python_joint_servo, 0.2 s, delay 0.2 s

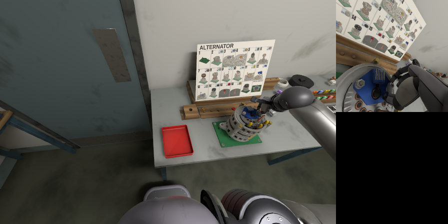R joints 100 103 87 117 -115 -75 52, 400 -442 166, -5 4 -100, 80 -60 -6, 3, tips 15 28 90, 16 50 91, 5 37 55, -8 34 50. Torso joints 809. Base. Head -6 54. Camera 123 -10 612, 58 -6 -81, -10 -100 0
arm.servo_j([1.739, 1.803, 1.517, 2.035, -2.012, -1.316, 0.913])
arm.gripper.move(0.003)
arm.move_thumb(0.015, 0.028, 0.090)
arm.move_index(0.016, 0.050, 0.091)
arm.move_middle(0.005, 0.037, 0.055)
arm.move_ring(-0.008, 0.034, 0.050)
torso.move(0.809)
base.move(0.000, 0.000, 0.000)
head.move(-0.098, 0.949)

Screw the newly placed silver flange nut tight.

arm.servo_j([1.719, 1.826, 1.529, 2.025, -1.967, -1.245, 0.781])
arm.gripper.move(0.005)
arm.move_thumb(0.015, 0.025, 0.090)
arm.move_index(0.015, 0.051, 0.092)
arm.move_middle(0.005, 0.037, 0.056)
torso.move(0.810)
